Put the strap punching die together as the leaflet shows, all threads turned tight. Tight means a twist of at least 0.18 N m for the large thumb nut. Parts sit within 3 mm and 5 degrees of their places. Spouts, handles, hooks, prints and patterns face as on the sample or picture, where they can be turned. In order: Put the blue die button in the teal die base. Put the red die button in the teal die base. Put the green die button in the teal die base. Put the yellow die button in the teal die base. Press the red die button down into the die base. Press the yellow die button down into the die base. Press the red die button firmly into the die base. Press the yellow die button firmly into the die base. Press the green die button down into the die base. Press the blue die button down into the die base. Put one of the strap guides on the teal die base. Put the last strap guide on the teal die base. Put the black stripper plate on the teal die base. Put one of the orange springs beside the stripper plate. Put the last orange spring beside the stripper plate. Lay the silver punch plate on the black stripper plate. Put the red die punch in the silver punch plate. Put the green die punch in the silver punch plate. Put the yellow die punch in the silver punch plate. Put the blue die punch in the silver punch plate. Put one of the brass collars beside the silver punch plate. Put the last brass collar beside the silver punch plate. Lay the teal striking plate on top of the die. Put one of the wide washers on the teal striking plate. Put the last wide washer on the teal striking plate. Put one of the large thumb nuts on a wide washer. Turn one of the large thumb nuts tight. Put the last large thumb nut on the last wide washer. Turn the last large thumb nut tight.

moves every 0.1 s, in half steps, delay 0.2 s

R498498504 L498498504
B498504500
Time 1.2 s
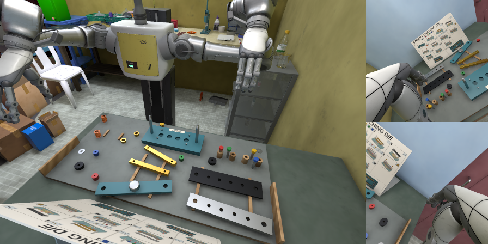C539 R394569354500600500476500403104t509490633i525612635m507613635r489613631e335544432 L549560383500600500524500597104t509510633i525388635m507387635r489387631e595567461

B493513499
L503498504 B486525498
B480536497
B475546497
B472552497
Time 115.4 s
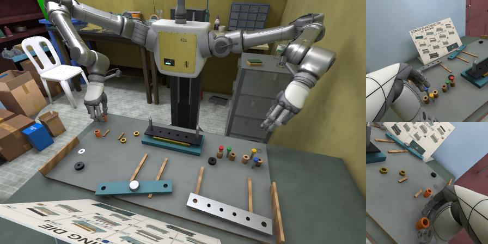C539 R412619407500600500491500400030t515528634i525574635m507574635r489543571e361520484 L575591369467594509542506591065t512490634i526409636m507409635r490457571e640536467

hold
Rt500503500i500497500m500496500
Rt501504500i500496500m500495500
Ri500496500m500495500
Rt501503500i500495500m500495500
Rt500503500i500496500m500495500
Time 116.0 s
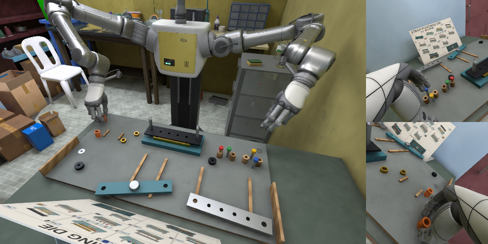C539 R412619407500600500491500400024t515531634i525571635m507570635r489543571e361520483 L575591369467594509542506591065t512490634i526409636m507409635r490457571e640536467

Ri500495500m500495500
Rt500503501i500495500m500495500
Rt500498500i500495500m500500499
Ri500495500m500501499
Rt501505499i500499500m500497499
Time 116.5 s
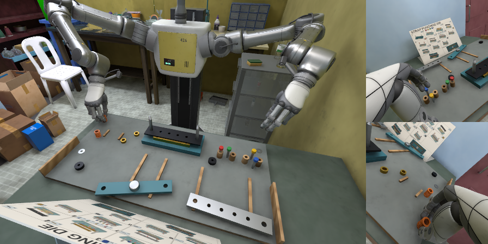C539 R412619407500600500491500400016t516532635i525565636m507565636r489543571e361520483 L575591369467594509542506591065t512490634i526409636m507409635r490457571e640536467

Rt501512498i500498499m500494499r500500498
Rt501513498r500500497
R498498504t501509498i499498499r500500497
R498494504t501509498i499497499m499494498r500500497
R508490497t501510497i499496498m499493497r500500497
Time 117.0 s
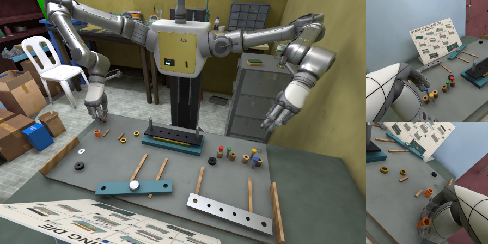C539 R412619407500600500491500400014t516534635i526563635m507565636r489543569e361520483 L575591369467594509542506591065t512490634i526409636m507409635r490457571e640536467

R525482489500502500500t501511497m499492497r500500497
R547472480500504500500t501511497r500500497e532480460
R568462472500506500500t501511497r500501497e548474445
R581456467500508500500e557474438
R585454465500508500500t501512496m500492496r500501497e562476438
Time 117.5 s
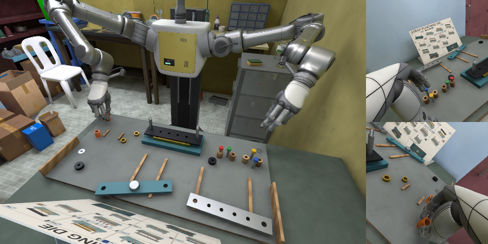C539 R419615404501600500489500401013t516534634i526563635m506564636r489544565e365518479 L575590369467594509542506591065t512490634i526409636m507409635r490457571e640536467

R585454465500506500500t501513496i499495499m500491496e565476442
R585454465498506499500t501514496r500501498e567476445
R585454465498508499500t501514496
R583452464498508499500t501514496r500502499
R583452464498506499500t501514496
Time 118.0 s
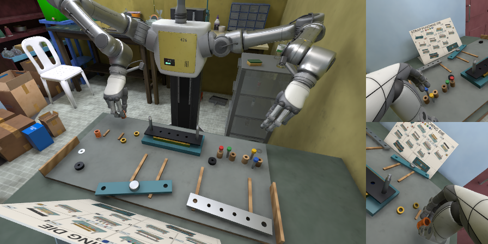C539 R440604395500600500483500402013t516534634i526562635m507564636r489545561e381511464 L575591369467594509542506591065t512490634i526409636m507409635r490457571e640536467

R583454464498506499500t501514496m499491496
R580458466500506500500t501514496
R571462471500506500500t501514496
R551476480498504499500t501514496m500490495e555494477
R529498489t501514496
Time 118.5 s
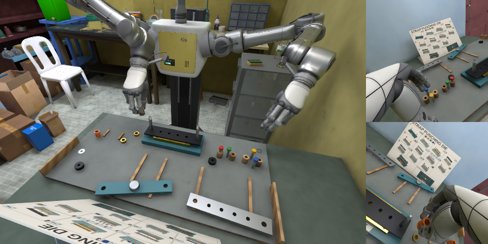C539 R465591384500600500476500403013t516534634i525562635m506564636r489547560e400507453 L575591369467594509542506591065t512490634i526409636m507409635r490457571e640536467

R511508496t500514496
Rt500514496m500491496
Rt500514496
R498498504t500514496
Rt500514496
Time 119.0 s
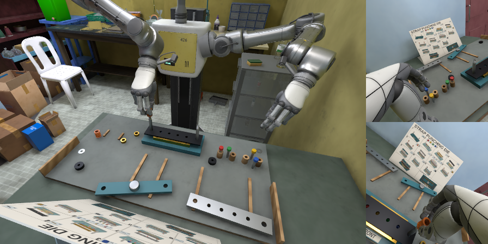C539 R471591382501600500474500403013t516534634i525562635m507564635r489547560e408506450 L575591369467594509542506591065t512490634i526409636m507409635r490457571e640535467

R498498504500502500500t500514496
Rt500514496
R499504502t500514496
R497510501t500514496
R497512501t500514496
R499514502t500514496m499490495
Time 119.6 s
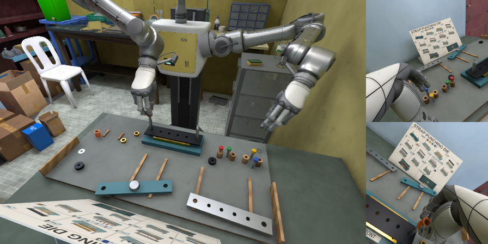C539 R471591382501600500473500404013t516534634i525562635m507564635r489547560e408506450 L575591369467594509542506591065t512490634i526409636m507409635r490457571e640535467

R498512504t500514496
R498510504t500514496
R498506504t500514496
R498506504t500514496
R498510504t500514496
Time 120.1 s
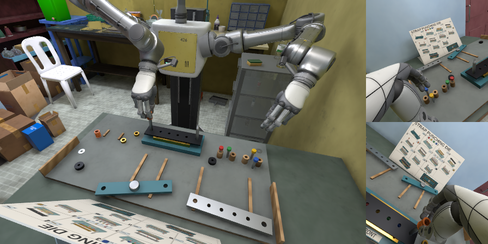C539 R471595381501600500474500404013t516534634i525562635m506564635r489547560e409508449 L575591369467594509542506591065t512490634i526409636m507409635r490457571e640535467

R499518502t500514496
R499528502t500514496
R499536502t500514496
R498540504t500514496
R498540504t500514496
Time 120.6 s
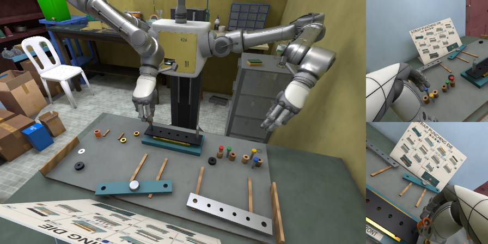C539 R471599381501600500474500404013t516534634i525562635m506564635r489547560e409510447 L575591369467594509542506591065t512490634i526409636m507409635r490457571e640535467

R499532502t500514496
R499522502t500514496
Rt499514496
R498500504t499514496
Rt499514496
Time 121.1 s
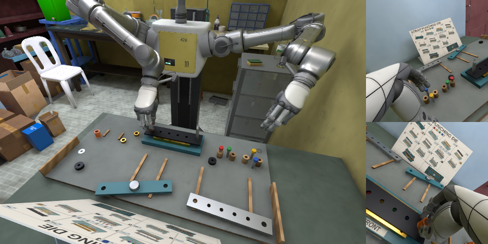C539 R471609381501600500474500404013t516534634i525562635m506564635r489547560e410515444 L575591369467594509542506591065t512490634i526409636m507409635r490457571e640535467

Rt499514496
Rt499514496
Rt499514496
Rt499507498i500498499m500495498
Rt500501500i500499500m500499500
Rt500499500i500501500m500501500
hold
Rt500500499i500502500m500501500
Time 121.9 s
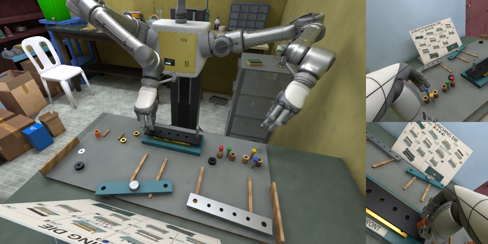C539 R471609382501600500474500404014t516533634i526562635m507564635r489547560e410515444 L575591369467594509542506591065t512490634i526409636m507409635r490457571e640535467

Rt500499500i500502500m500501500
Rt499496500i500505500m500505500
Rt499493500i500509500m500509499r500498505
Rt499495500m500507500r500497507
Rt500499500i500506500r500497507
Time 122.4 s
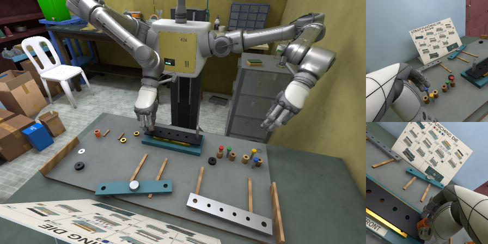C539 R471609381501600500474500404019t515531634i526565635m507567636r489547560e410515444 L575591369467594509542506591065t512490634i526409636m507409635r490457571e640535467

Rr500499506
hold
Rr500500503
hold
R499496502
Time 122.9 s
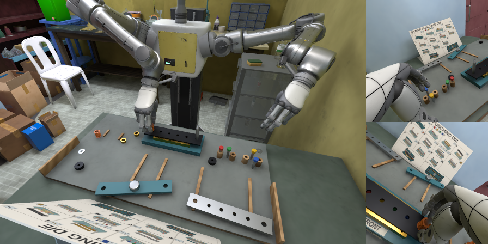C539 R471609382501600500474500404031t515527634i526574635m507574636r489544570e410515444 L575591369467594509542506591065t512490634i526409636m507409635r490457571e640535467

R499488502
R498472504
R496454503
R494432504
R488410503e488460530
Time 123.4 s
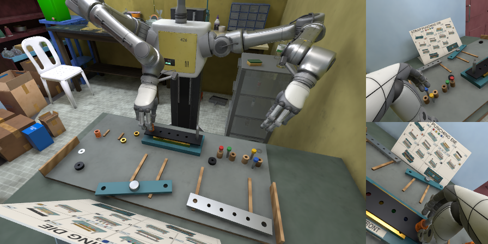C539 R471605381501600500474500404031t515527634i526574635m507574636r489543571e410514445 L575591369467594509542506591065t512490634i526409636m507409635r490457571e640535467

R468414503
R441446503
R417488503
R402522503
R397544503
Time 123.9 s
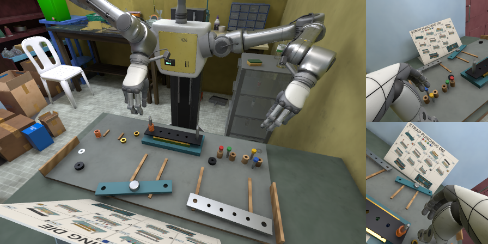C539 R462588382501600499474500404031t515527634i526574635m507574636r489543571e403506453 L575591369467594509542506591065t512490634i526409636m507409635r490457571e640536467

R399550504e439530522
R398550506e442530526
R398550506e443534527
R399550504
R402548503
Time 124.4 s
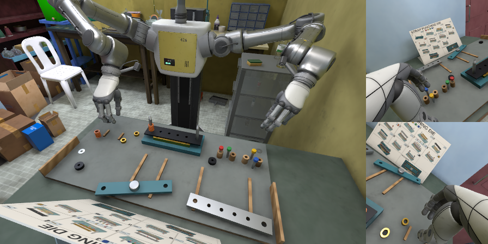C539 R435600382501600500474500404031t515527634i526574635m507574636r489543571e385512461 L575591369467594509542506591065t512490634i526409636m507409635r490457571e640536467

R419546504501500503500
R450540503
R477528502
hold
hold
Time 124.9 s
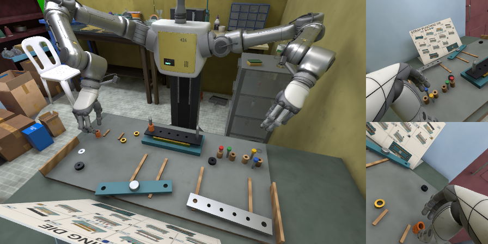C539 R415612382500600501474500403031t515527634i526574635m507574636r489543571e373521467 L575591369467594509542506591065t512490634i526409636m507409635r490457571e640536467

hold
hold
R499512502
R501524503
R500528504499500497500
R498524504
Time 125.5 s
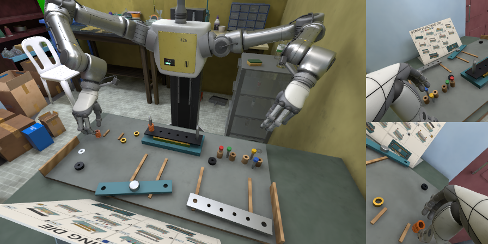C539 R414614382500600500474500404031t515527634i526574635m507574636r489543571e373522466 L575591369467594509542506591065t512490634i526409636m507409635r490457571e640536467

R498512504
hold
hold
hold
R499500502t501504500i500497500m500496500
